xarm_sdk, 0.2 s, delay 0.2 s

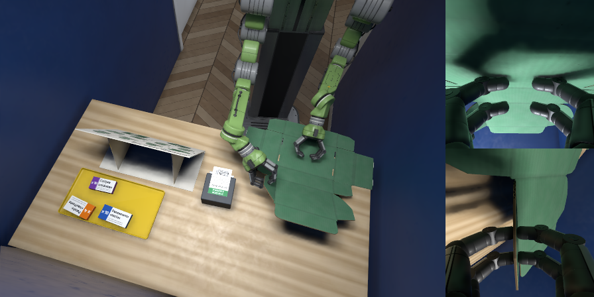R 626 -95 98, 61 65 -46, -28 71 64, 0, tips 18 -11 129, 18 3 129, -18 3 128, -18 -12 128. L 474 74 20, 78 -15 -61, 19 98 0, 27, tips 19 22 130, 18 -21 130, -18 -22 131, -18 22 131. Base. Camera 973 -280 1101, -43 -1 -90, -6 100 2
right.set_servo_cartesian([626.3, -94.9, 97.8, 125.3, 38.0, 160.7])
right.set_gripper_position(0)
right.move_thumb(18.4, -11.1, 128.7)
right.move_index(18.4, 3.1, 128.6)
right.move_middle(-18.4, 3.1, 127.9)
right.move_ring(-18.4, -11.9, 128.1)
left.set_servo_cartesian([474.0, 74.3, 19.9, 180.0, 52.3, 169.1])
left.set_gripper_position(181)
left.move_thumb(18.8, 21.9, 130.2)
left.move_index(18.4, -20.9, 130.3)
left.move_middle(-18.4, -21.6, 130.8)
left.move_ring(-18.4, 22.0, 131.1)
base.move(0.0, 0.0, 0.0)

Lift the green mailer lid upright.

right.set_servo_cartesian([597.6, -90.4, 124.2, 113.6, 53.0, 157.2])
right.move_thumb(18.4, 3.8, 117.8)
right.move_index(18.4, -20.9, 105.6)
right.move_middle(-18.4, -17.5, 110.5)
right.move_ring(-18.4, 9.2, 113.1)
left.set_servo_cartesian([472.8, 76.4, 11.0, 179.7, 52.0, 169.0])
left.set_gripper_position(224)
left.move_thumb(19.2, 24.5, 131.7)
left.move_index(18.4, -24.8, 133.3)
left.move_middle(-18.4, -22.3, 130.5)
left.move_ring(-18.4, 22.3, 130.5)
base.move(0.2, 0.1, 0.0)
